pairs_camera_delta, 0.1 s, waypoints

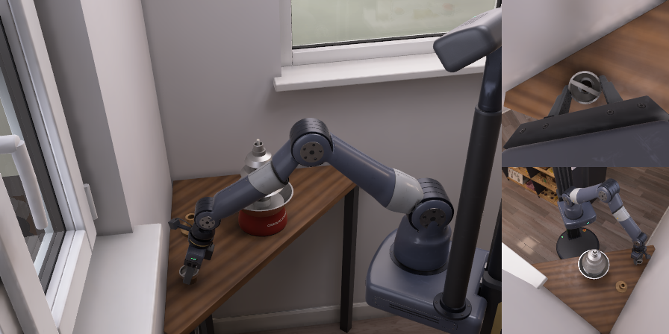R -175 301 1558, -28 80 54, 10 -53 84, 54. Camera 1102, -6 -85 -53

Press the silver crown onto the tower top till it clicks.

position x=+0 y=+0 z=-1 rotation rx=+0.2 ry=+0.5 rz=+0.2 grip=-10
